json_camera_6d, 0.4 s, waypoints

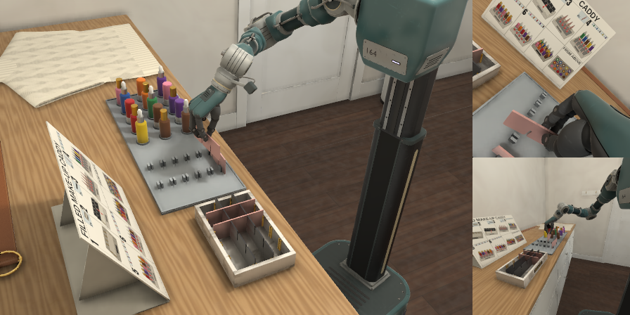R -85 -63 1388, -3 80 61, -85 30 -43, 0, tips 15 40 124, 24 53 126, 6 54 125, -10 40 61, -21 39 55. Base. Camera 913, 2 -80 -60
{"arm": {"position": [-0.085, -0.063, 1.388], "rotation": [0.522, 0.527, -0.671, -0.852, 0.299, -0.429], "gripper": 0.000, "thumb": [0.015, 0.040, 0.124], "index": [0.024, 0.053, 0.126], "middle": [0.006, 0.054, 0.125], "ring": [-0.010, 0.040, 0.061], "little": [-0.021, 0.039, 0.055]}, "base": [0.000, 0.000, 0.000]}

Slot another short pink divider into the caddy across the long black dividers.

{"arm": {"position": [-0.058, -0.027, 1.327], "rotation": [0.761, 0.419, -0.495, -0.647, 0.439, -0.623], "gripper": 0.000, "thumb": [0.016, 0.048, 0.122], "index": [0.023, 0.047, 0.124], "middle": [0.006, 0.050, 0.123], "ring": [-0.010, 0.041, 0.057], "little": [-0.021, 0.040, 0.052]}, "base": [-0.001, -0.001, 0.000]}
